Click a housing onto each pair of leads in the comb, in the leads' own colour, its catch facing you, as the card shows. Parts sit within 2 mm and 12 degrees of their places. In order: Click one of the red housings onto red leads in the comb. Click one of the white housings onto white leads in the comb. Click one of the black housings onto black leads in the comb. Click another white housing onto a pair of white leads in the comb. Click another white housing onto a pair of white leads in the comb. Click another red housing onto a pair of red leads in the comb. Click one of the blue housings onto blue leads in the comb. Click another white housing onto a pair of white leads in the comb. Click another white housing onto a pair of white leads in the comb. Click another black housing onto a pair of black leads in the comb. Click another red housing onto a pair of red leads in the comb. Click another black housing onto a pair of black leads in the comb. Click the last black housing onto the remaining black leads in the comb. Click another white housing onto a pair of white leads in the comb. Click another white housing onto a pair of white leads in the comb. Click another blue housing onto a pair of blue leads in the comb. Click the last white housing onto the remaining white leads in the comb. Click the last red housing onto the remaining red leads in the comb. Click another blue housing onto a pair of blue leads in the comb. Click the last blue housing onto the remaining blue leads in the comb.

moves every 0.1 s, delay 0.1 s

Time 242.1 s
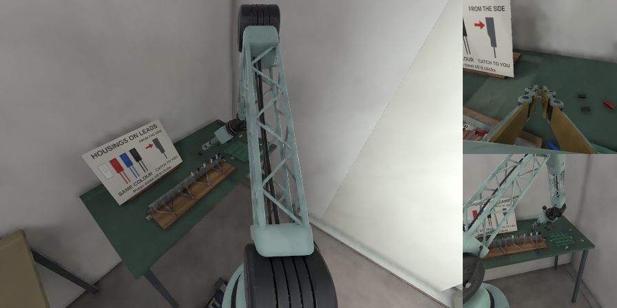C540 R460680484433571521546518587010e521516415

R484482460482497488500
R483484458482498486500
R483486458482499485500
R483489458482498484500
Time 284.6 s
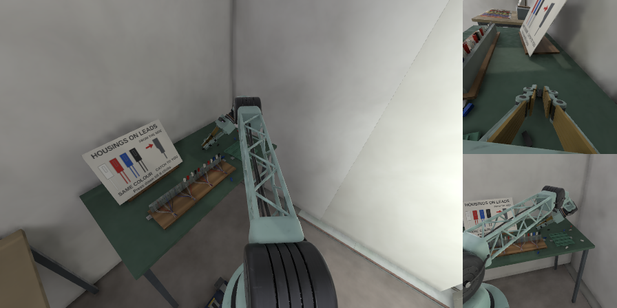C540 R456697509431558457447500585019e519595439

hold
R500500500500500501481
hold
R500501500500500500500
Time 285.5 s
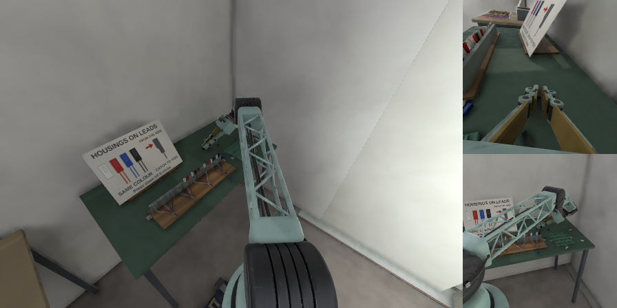C540 R456697509430558457447500585010e519596439

R499490498499500499500
R498482495497501497500
R496475489494502492500
R493472481490504485500
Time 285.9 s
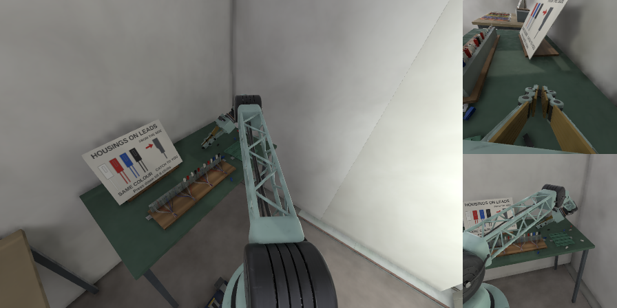C540 R456693508431557457448502586010e519591439

R490473473487505479500
R488476466485506475500
R487478462485507473500
R486481460486507471500
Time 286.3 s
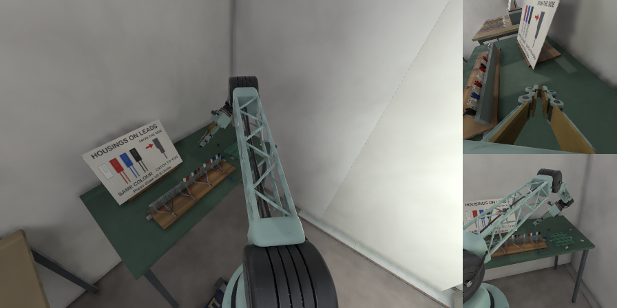C540 R452683498441565453460528588010e512569436

R486484458487507470500
R486486456489507470500
R485487454491508470500
R485488453493508469500
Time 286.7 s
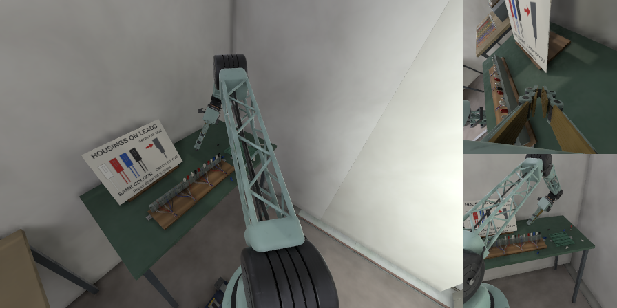C540 R447677480461575447488553584010e498549428

R485490451494508468500
R486491450497508468500
R486492448499508468500
R486492447502507469500
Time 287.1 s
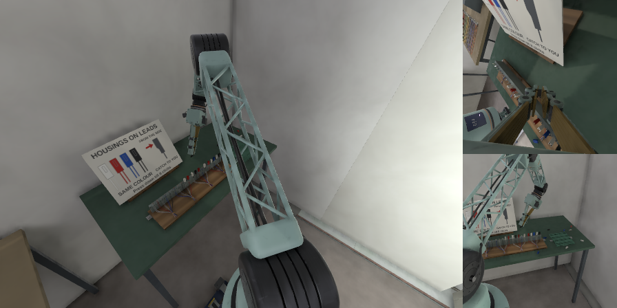C540 R441673461486582445523557579010e481532417

R485494445504507469500
R485495442507506469500
R486497444509505470500
R487498449510504474500
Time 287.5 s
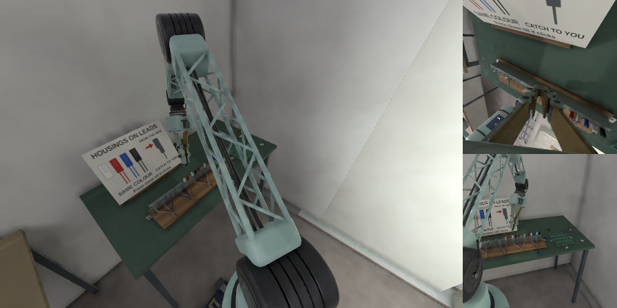C540 R436670438515585450553536577010e463519402

R489501456510503479500
R491503464509502484500
R493505474506501488500
R496507484503501493500
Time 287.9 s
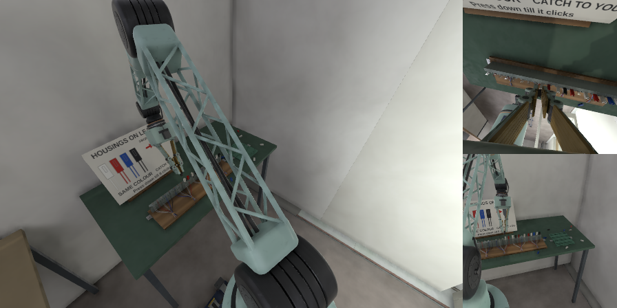C540 R432670420539584461563507577010e446513388

R498507492
R500504497499501499500
hold
R500500500500500500500
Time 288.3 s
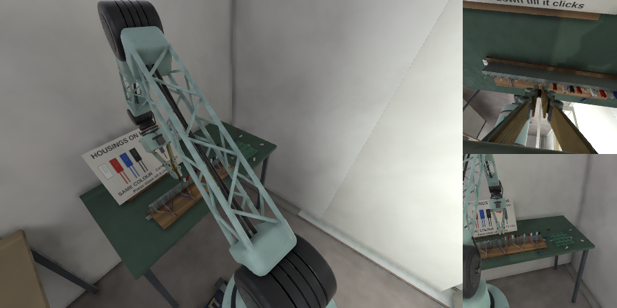C540 R430673415544582463564500577010e441514385

hold
hold
R500503501
R499507501
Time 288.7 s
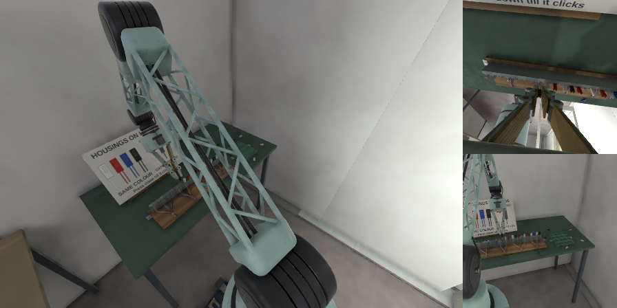C540 R430673415544582463564500577010e441514385

R499510500
R500509500500499501500
R500507500
R500505500
